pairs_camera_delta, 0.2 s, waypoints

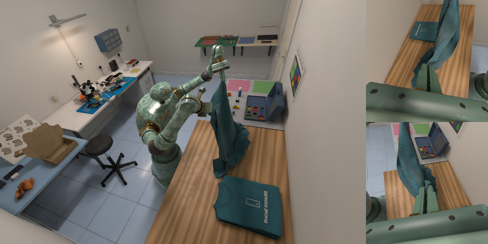R 155 -63 917, 61 8 79, 79 0 -61, 4. L 271 -283 1136, 15 98 -9, -87 18 46, 3. Base. Camera 1884, -14 -73 -67

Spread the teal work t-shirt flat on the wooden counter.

R: position x=+0 y=+0 z=+0 grip=-1 | L: position x=+0 y=+0 z=+0 grip=+1 | base forward=+0 left=+0 turn_left=+0.0
